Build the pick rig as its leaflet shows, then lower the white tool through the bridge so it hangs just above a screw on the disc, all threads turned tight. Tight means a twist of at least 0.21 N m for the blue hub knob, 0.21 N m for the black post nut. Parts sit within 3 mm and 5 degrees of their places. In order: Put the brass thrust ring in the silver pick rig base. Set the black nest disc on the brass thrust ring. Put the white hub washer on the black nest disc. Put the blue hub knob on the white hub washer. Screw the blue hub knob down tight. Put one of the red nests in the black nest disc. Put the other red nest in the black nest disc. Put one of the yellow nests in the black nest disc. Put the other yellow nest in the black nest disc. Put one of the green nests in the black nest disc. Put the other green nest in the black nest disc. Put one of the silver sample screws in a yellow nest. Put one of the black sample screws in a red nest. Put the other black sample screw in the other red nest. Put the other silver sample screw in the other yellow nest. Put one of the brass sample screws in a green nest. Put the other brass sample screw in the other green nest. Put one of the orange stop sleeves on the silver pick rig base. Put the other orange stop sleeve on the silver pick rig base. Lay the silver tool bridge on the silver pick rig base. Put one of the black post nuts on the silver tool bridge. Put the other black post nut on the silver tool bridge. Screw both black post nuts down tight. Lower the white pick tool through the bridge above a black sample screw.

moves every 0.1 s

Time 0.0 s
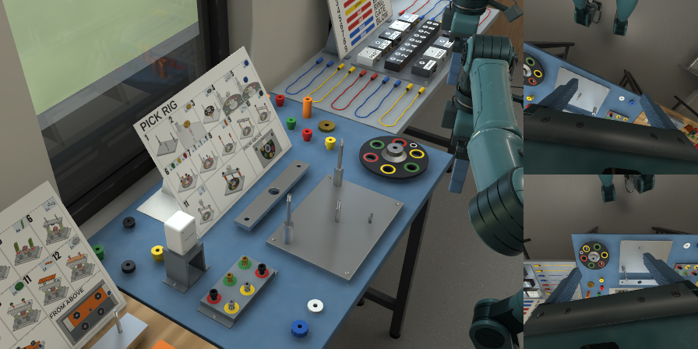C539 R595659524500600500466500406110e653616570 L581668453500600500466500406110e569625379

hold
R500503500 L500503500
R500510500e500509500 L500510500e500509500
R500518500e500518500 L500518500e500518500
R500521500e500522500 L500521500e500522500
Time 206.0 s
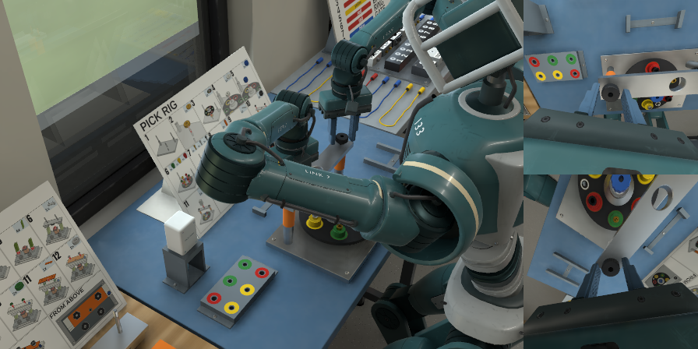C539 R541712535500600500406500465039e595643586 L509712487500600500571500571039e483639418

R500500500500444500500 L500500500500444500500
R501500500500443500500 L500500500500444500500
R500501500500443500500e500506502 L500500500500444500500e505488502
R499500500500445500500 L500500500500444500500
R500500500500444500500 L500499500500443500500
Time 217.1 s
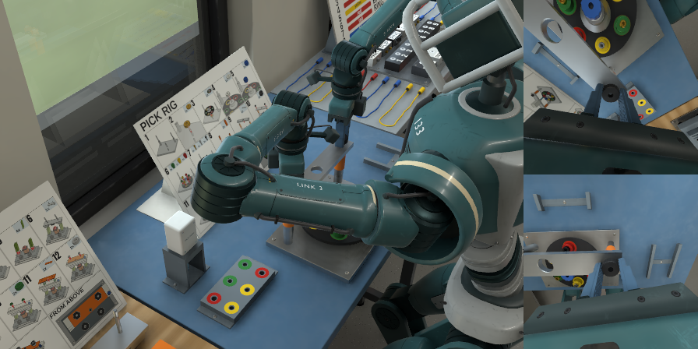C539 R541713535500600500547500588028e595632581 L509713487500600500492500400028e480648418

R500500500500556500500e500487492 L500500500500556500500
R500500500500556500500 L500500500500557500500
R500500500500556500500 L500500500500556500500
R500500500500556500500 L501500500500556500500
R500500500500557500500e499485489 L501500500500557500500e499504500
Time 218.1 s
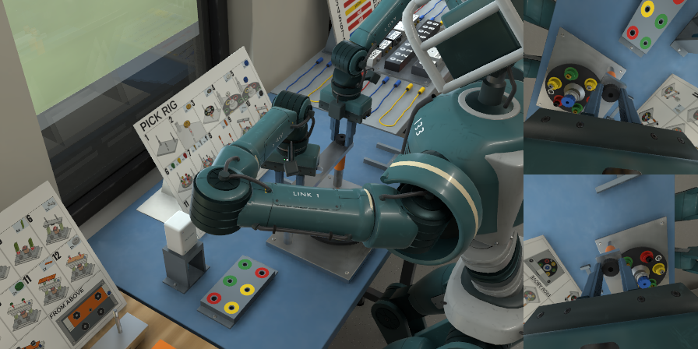C539 R541713535500600500578500438028e594620573 L509713487500600501403500525028e479654417

hold
R500500500500500500511 L501500500500500500511
hold
hold
hold
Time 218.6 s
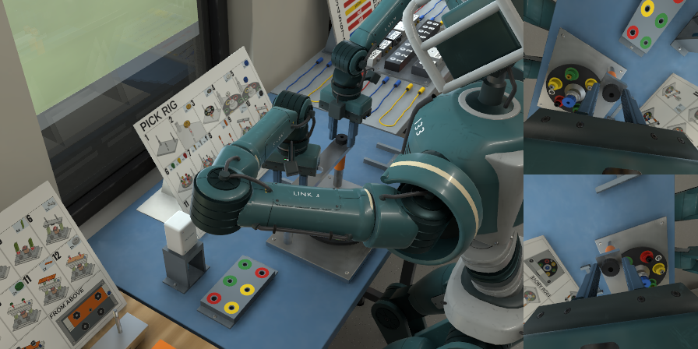C539 R541713535500600500578500438039e594620573 L510713487500600501404500526039e479654417

R500500500500496500500 L500500500500497500500
R500500500500478500500 L500500500500484500500e501495500
R500500500500459500500 L500500500500470500500
R500500500500450500500 L500500501500463500500
R500500500500448500500 L500500500500462500500
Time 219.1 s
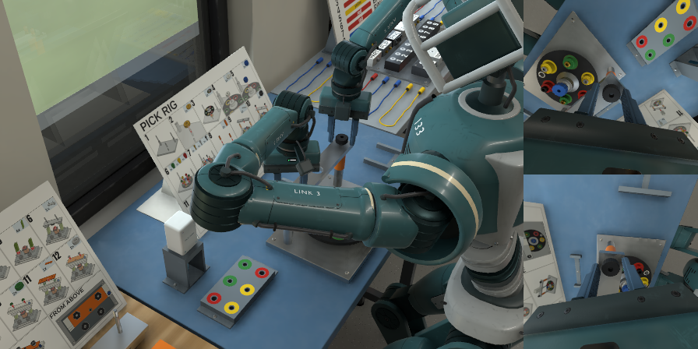C539 R541713535500600500599500483039e594625576 L510713487500600500401500490039e479652418

R500500500500447500500e500511508 L499500500500462500500
R500500500500447500500 L500500500500462500500
R500500500500447500500 L500500500500462500500e501494499
R500500500500447500500 L500500500500462500500
R500500500500448500500e500510506 L500499500501462500500
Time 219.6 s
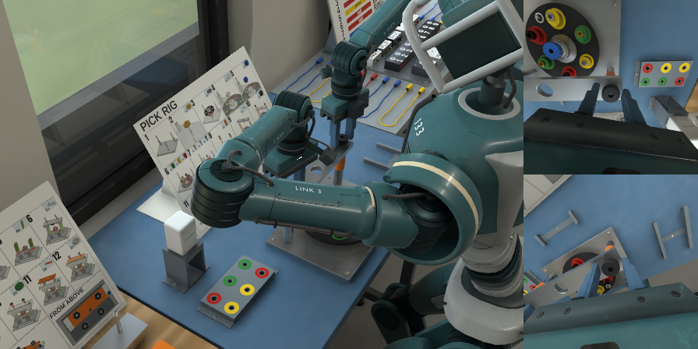C539 R541713535500600500569500572039e595631581 L509713487500600500431500428039e480650418

R500500500500447500500 L500500500500462500500
R500500500500447500500 L500500500500462500500
R500500500500448500500e500509504 L500500500500463500500e501495500
R500500500500448500500 L500500500500463500500
R500500500500448500500 L500500500500462500500
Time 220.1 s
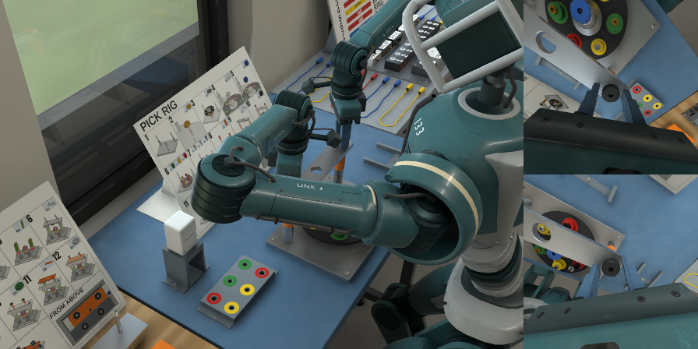C539 R541713535500600500479500598039e594636583 L510713487500600500494500400039e480648418

R500501500499448500500e501508504 L500500500501462500500e501495499
R500501500500447500500 L500500500501462500500
R500500500500448500500 L500500500500463500500
R500500500500448500500 L500500500500462499500e502494501
R500500501500448500500 L500500500500462500500
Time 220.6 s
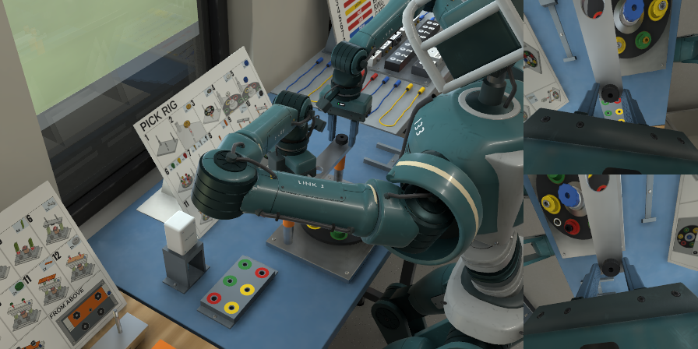C539 R541713535500600500407500538039e594641585 L510713487500600500560500420039e481646418

R500500500500447500500e500506502 L500500500500462500500
R500500500500447500500 L500500500500463500500
R500500500500447500500 L500500500500462500500
R500500500500447500500e500506502 L500500500500462500500
R500500500500447500500 L500500500500462500500e502493500
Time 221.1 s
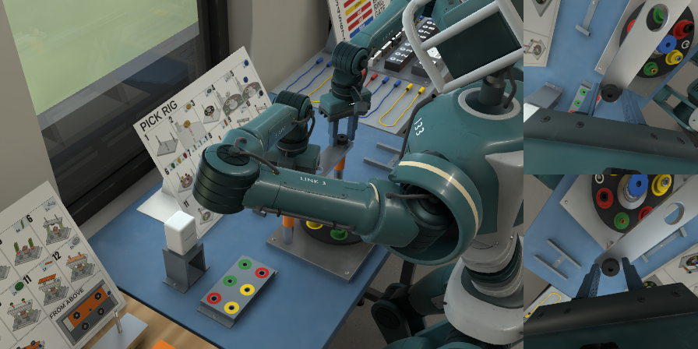C539 R541713535500600500417500444039e595645587 L510713487500600500598500478039e481643418

R500500500500448500500 L500500500500462500500
R500500500500448500500 L500500500500462500500
R500500500500447500500e499505501 L500500500500463500500
R500500500500447500500 L500500500500463500500
R500500500500448500500 L500500500500462500500e503492501
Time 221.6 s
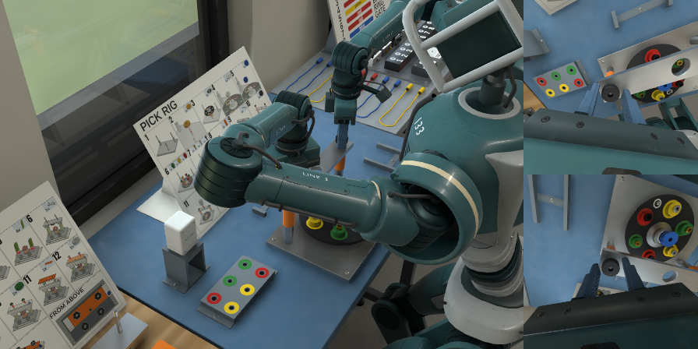C539 R541713535499600500500500400039e594648588 L509713487500600500589500546039e482641418

R500500500500451500500 L500500500500464500500
R500500500500469500500 L500499500500477500500
R500500500500489500500
R500500500500498500500
R500500500500500500476 L500500500500500500476
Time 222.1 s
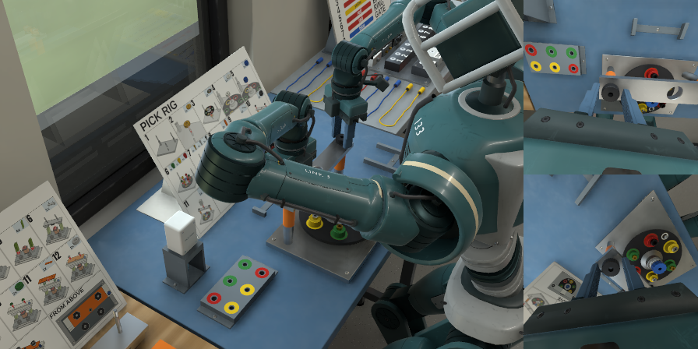C539 R541713535500600500545500411039e594650588 L510713487500600500568500573039e483639418

hold
hold
hold
R500500500500504500500 L500500500500504500500
R500500500500522500500e500493498 L500500500500519500500
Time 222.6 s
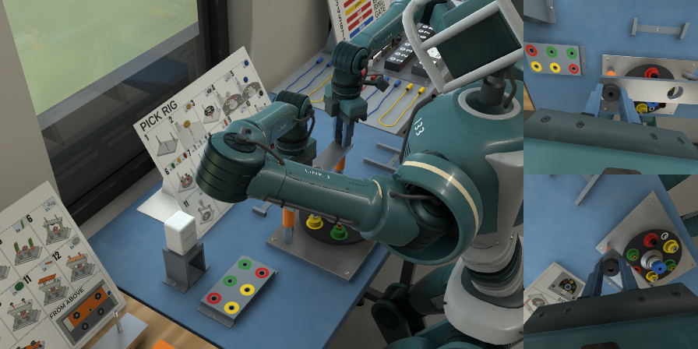C539 R541713535500600500544500410028e594650588 L509713487500600500568500573028e483639418

R500500500500542500500 L500500500500536500500
R500500500500552500500 L500500500500544500500
R500500500500555499500 L500500500500546500500e498505500
R500500500500554499500 L500500500500545500500
R500500500500555500500e500492497 L500500501500546500500
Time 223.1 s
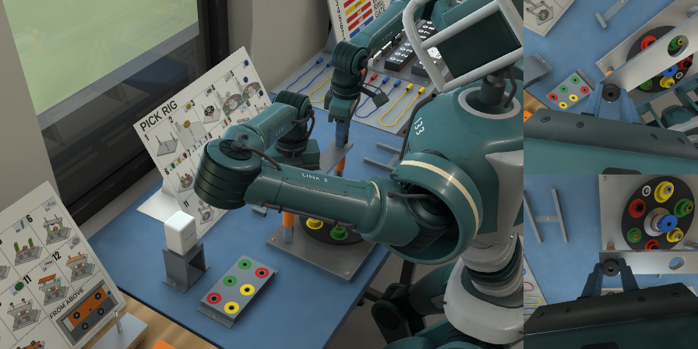C539 R541713535500600500465500406028e594647587 L509713487500600500599500513028e482642418

R500500500500554500500 L500500501500546500500
R500500500500554500500 L501500500500546500500
R500500500500555500500e499492497 L501500500500546500500e499504500
R500500500500555500500 L501500500500546500500
R500500500500555500500 L501500500500546500500
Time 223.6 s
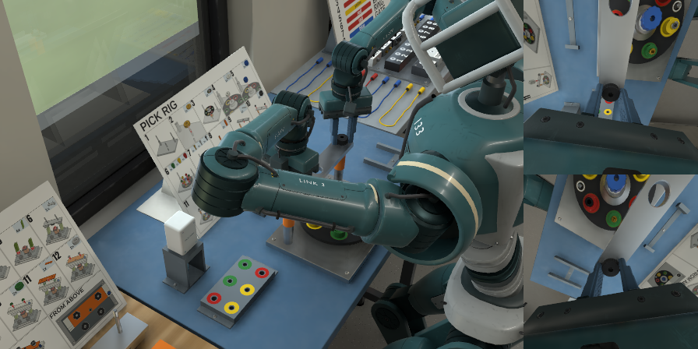C539 R541713535500600500401500490028e595643586 L509713487500600500569500428028e481645418

R500500500500554499500e499490496 L501500500500545500500
R500500500500555499500 L501500500500546500500
R500500500500555500500 L501500500500546500500e499503500
R500500500500554500500 L501500500500546500500
R500500500500554500500 L501500500500546500500
